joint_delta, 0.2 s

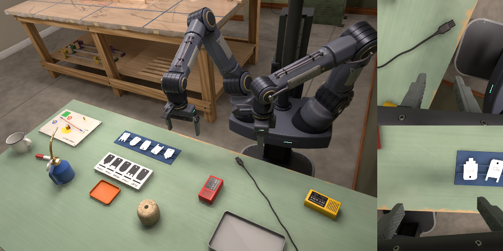R joints 15 10 10 94 -23 75 1, 421 -324 950, 0 0 -100, 0 -100 0, 110. L joints -33 31 12 90 -22 75 -28, 393 -29 945, 0 1 -100, -99 -16 0, 42. Torso joints 397. Camera 1081 78 1667, -64 -37 -67, -39 91 -13

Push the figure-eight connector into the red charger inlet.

L517551537492470471351500
